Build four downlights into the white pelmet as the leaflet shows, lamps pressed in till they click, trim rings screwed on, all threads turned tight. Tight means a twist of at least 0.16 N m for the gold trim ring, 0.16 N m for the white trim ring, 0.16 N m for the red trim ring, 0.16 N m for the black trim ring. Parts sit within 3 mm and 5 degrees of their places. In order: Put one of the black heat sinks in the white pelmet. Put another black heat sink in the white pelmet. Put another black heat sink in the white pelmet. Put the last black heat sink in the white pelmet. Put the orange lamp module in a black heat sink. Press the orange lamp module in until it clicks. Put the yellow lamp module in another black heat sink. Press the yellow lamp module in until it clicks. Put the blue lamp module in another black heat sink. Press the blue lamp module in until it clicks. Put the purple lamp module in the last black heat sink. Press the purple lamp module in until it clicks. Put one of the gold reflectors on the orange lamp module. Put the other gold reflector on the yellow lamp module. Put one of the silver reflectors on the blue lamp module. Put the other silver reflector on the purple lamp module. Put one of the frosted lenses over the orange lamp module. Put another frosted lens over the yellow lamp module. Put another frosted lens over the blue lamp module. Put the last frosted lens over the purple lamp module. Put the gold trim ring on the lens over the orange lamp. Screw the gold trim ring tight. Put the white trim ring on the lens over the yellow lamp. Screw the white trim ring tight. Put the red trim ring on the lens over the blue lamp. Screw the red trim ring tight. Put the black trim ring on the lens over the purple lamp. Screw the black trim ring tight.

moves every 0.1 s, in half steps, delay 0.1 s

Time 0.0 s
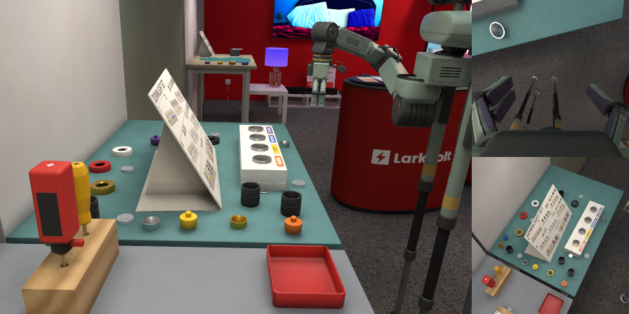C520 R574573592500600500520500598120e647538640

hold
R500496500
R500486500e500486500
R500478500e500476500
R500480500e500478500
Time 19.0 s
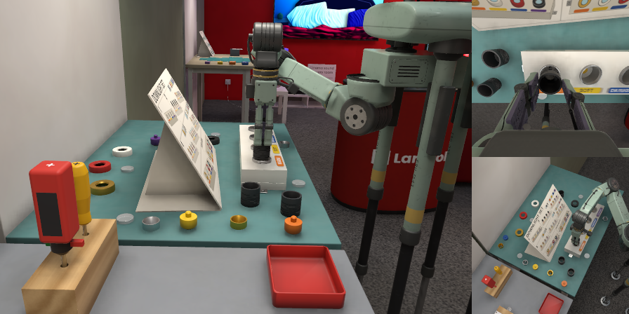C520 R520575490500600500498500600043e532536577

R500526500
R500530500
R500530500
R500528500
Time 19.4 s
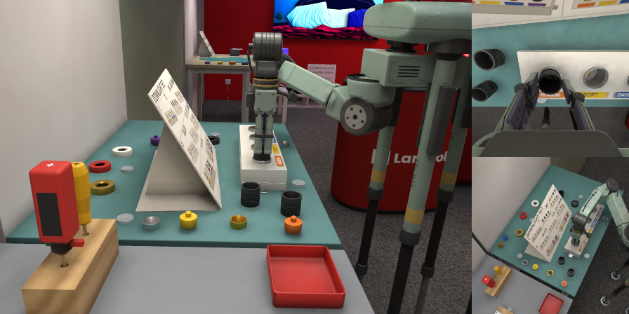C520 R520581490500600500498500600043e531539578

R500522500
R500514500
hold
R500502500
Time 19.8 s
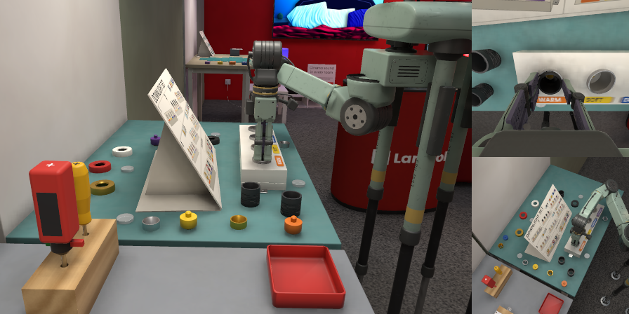C520 R520585490500600500498500600043e531541578

hold
hold
R500500500500500500510
hold
hold
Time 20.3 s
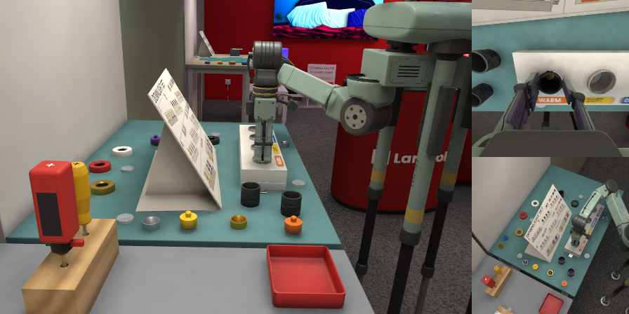C520 R520585490500600500498500600047e531542578

hold
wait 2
R497488494
R496478484
R493478463e481472465
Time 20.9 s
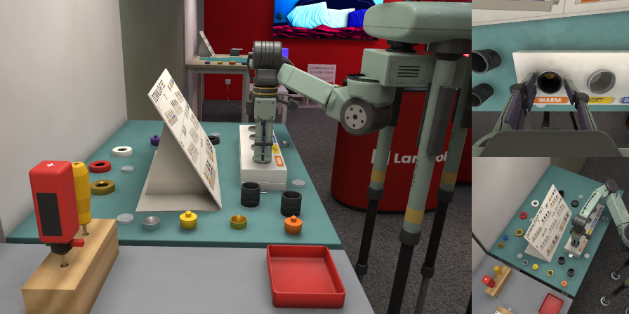C520 R520584490500600500498500600053e530541578

R489490444500500500504
R484496427
R480498417500500500505
R481500412
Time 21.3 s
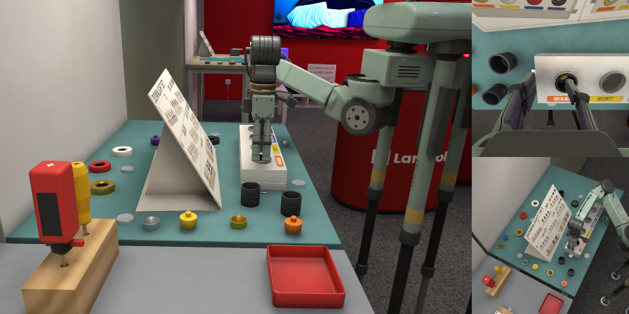C520 R518581479500600500498500600057e524536568

R482500413
R486500429e474486434
R488500446e483488450
R491500467
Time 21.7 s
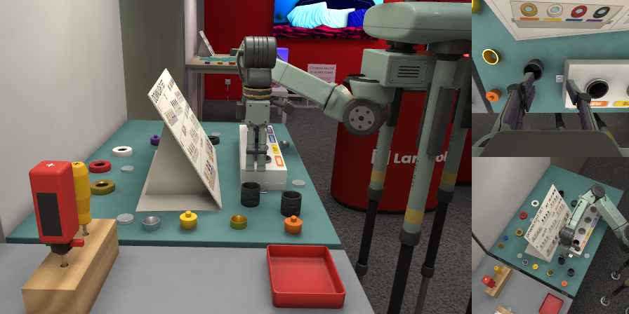C520 R514581462500600501498499600058e517533551

R495500480
hold
hold
hold
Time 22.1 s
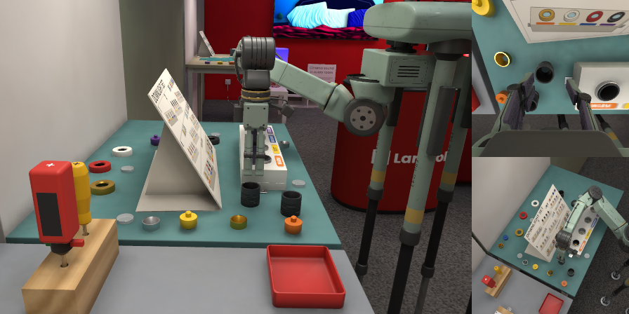C520 R513581457500600500498500600058e515532547

hold
hold
R497516491
R495534483
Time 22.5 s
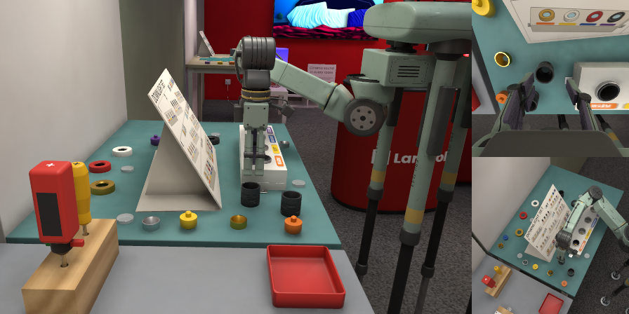C520 R513581457500600500498500600058e515532547

R495544483
R498542489
R499528496
R500516497
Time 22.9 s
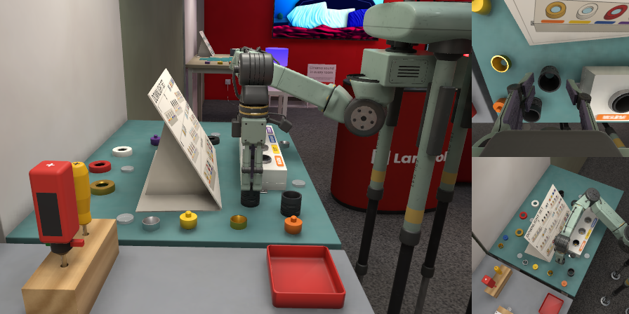C520 R512590454500600500498500600058e513536544

hold
hold
hold
R500500500500500500480
hold
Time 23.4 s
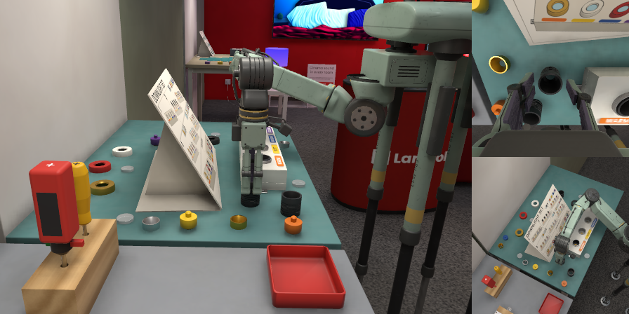C520 R512591454500600500498500600058e513537544

hold
hold
hold
hold
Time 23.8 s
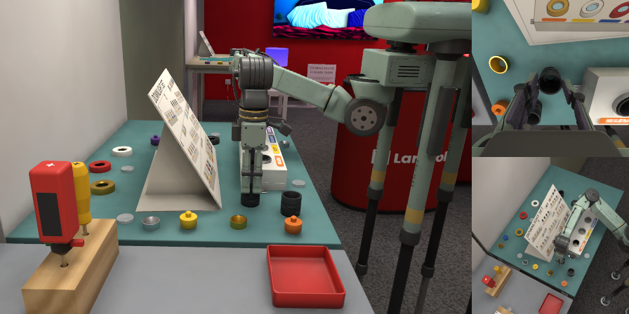C520 R512591454500600500498500600044e513537544

R501500501500500500493
R501500501500500500504
hold
hold
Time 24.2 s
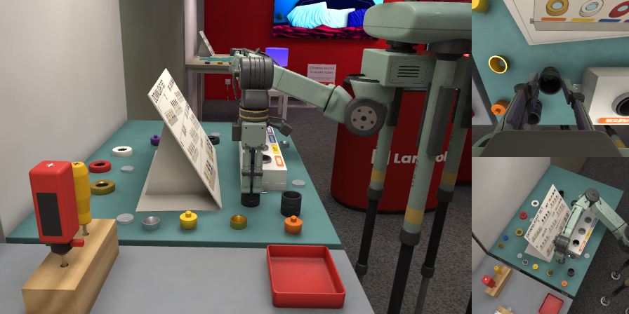C520 R513591454500600500498500600043e513537544

hold
hold
hold
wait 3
R500484500e504486499
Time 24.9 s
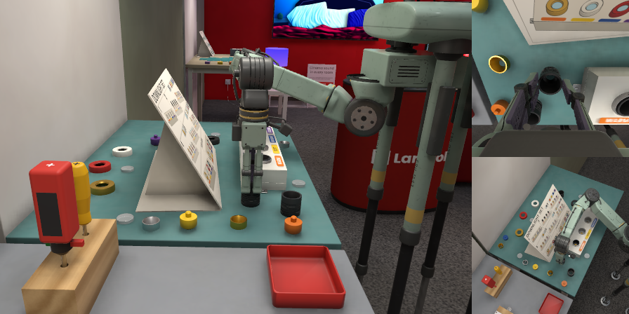C520 R513591454500600500498500600043e513537544

R499464501
R500442506
R502432517
R507428543
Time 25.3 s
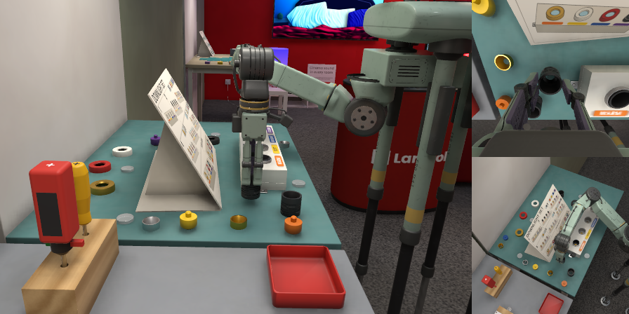C520 R513584455500600500498500600043e514534545

R512430568e535474558
R515440587
R513454594
R512470601
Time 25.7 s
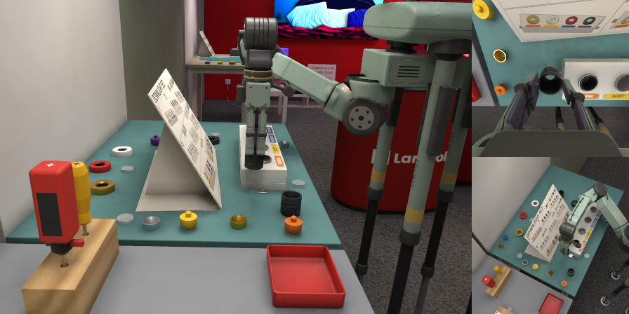C520 R515570467499600499498501600043e520529555

R509484606
R507496608e556522590
R506506606e576504588
R506514606e586504587
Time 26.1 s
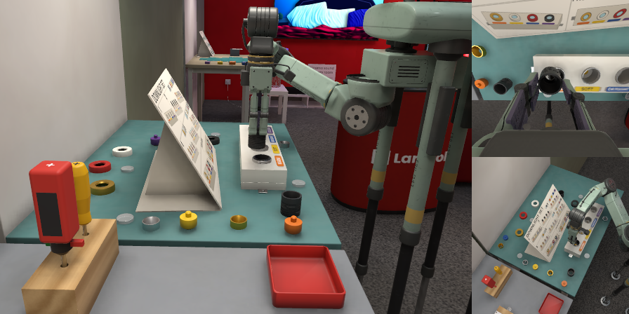C520 R516566488499600499498501600043e530533574

R503516603e592500578
R502514588e580506562
R502510567e556512543
R501506540e535506523
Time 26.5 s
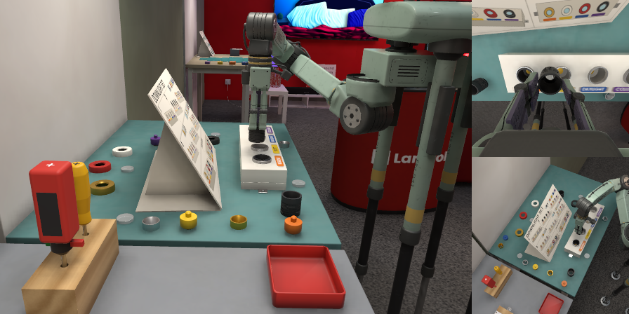C520 R517569509500600499498501600043e548534590

R499504523e526492514
R501502510e520482504
Re517480501
hold
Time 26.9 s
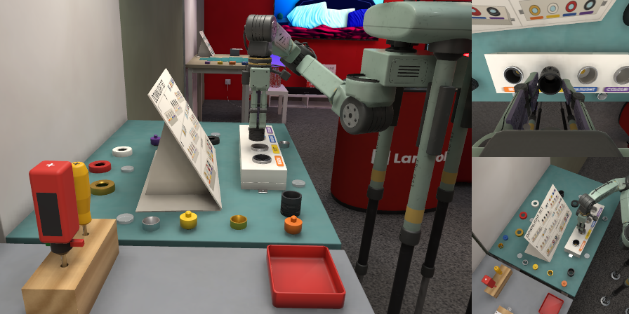C520 R517570515500600500498500600043e554534594

hold
hold
R508512500
R514524501
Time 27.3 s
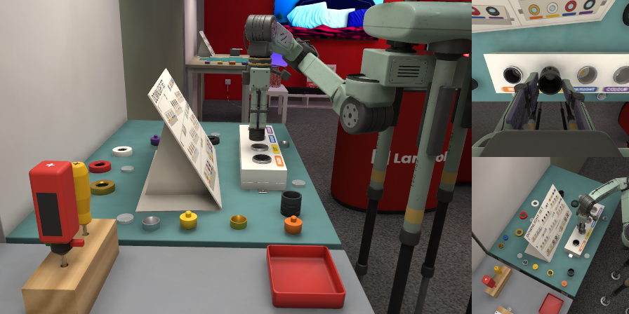C520 R517570515500600500498500600043e555532594

R513530502
R506526500
R503530500
R500532500
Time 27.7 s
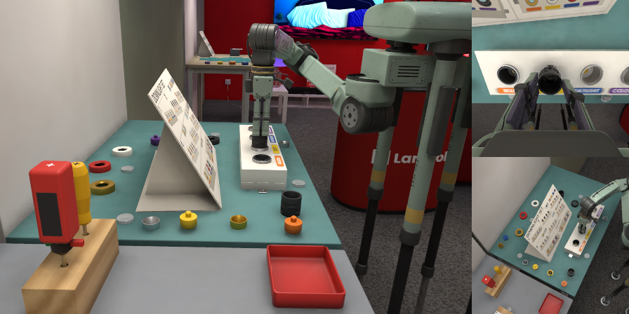C520 R520576515500600500498500600043e556535595

R500536500e501512504
R500534500e501510504
R500528500e501510504
R500520500e500508503
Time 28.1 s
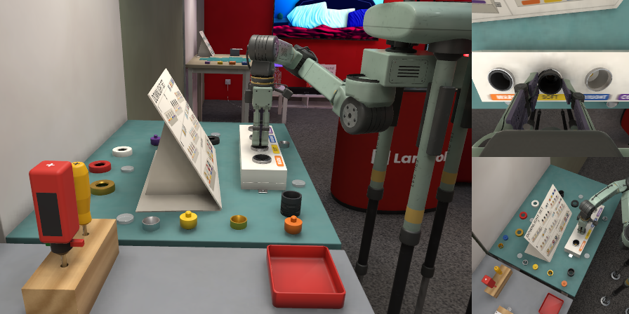C520 R520583515500600500498500600043e556538596

hold
hold
hold
R500500500500498500510
hold
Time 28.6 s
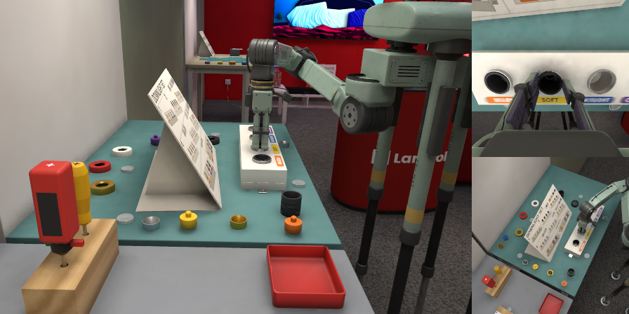C520 R520585515500600500498500600043e556539597

R500500500500500500500
hold
hold
hold
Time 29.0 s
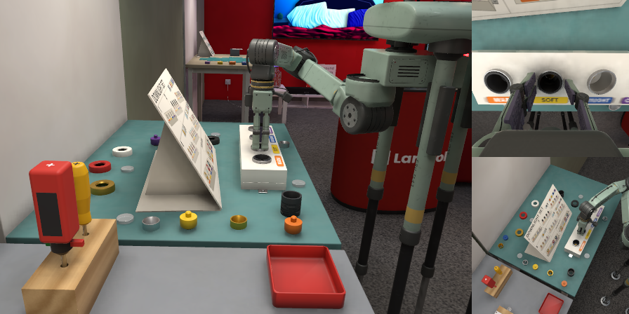C520 R520585515500600500498500600053e556539597

R502486493
R505474482
R509470459
R512478440500500500503
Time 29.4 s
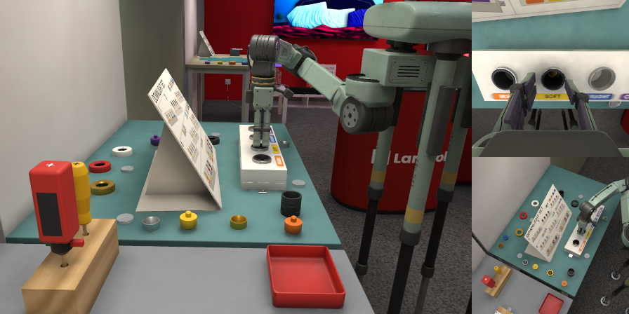C520 R520582513500600500498500600053e555537595

R517484419e450456449
R520488407e440456436
R522492400e421480426
R521496402e417496422
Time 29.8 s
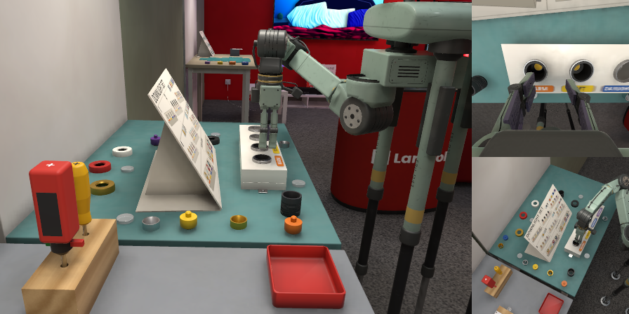C520 R524578496500600501498499600056e545528585

R521500399e410510412
R521504402499500499503e423506408
R522506400e424516401
R522506403e440508400
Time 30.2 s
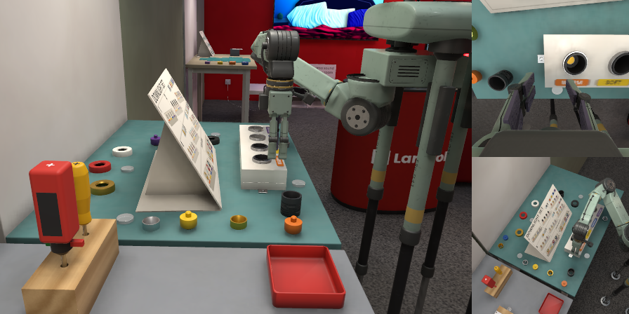C520 R529578475501600501498499600059e527528567

R522508403499500501500e444512396
R521508405e452516395
R517510419
R512510437
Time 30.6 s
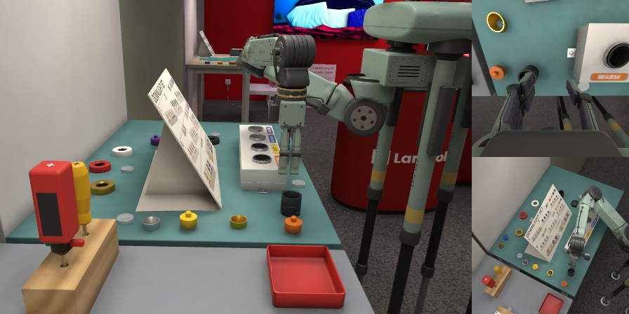C520 R533580455500600501498499600059e515531545

R507506463
R504502480
R502500493
hold
